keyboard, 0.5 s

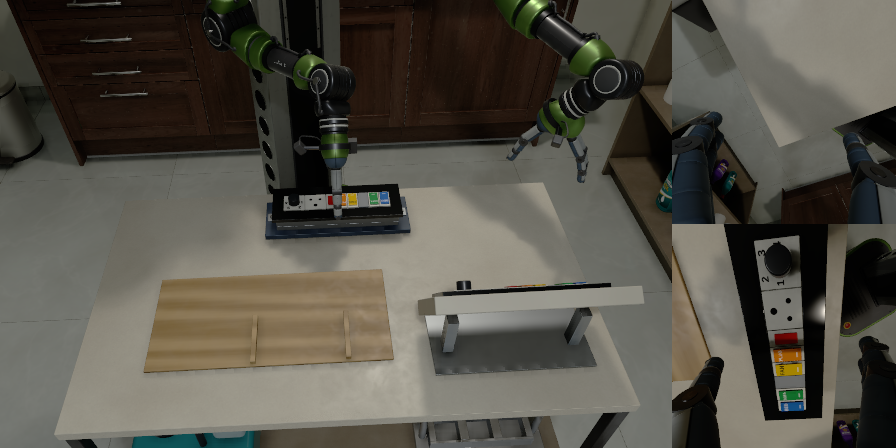R -17 860 940, 1 100 -2, -4 2 100, 126, tips 0 -76 145, 12 85 142, -12 86 141. L 435 804 949, 0 100 0, -90 0 43, 126, tips 0 75 145, 12 -74 147, -12 -74 147. Base. Camera 1762, -1 72 70, 100 2 0

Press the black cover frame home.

R> a18 r57 w24 k15 l10 index 0 -4 1 middle 0 -4 1 L> w1
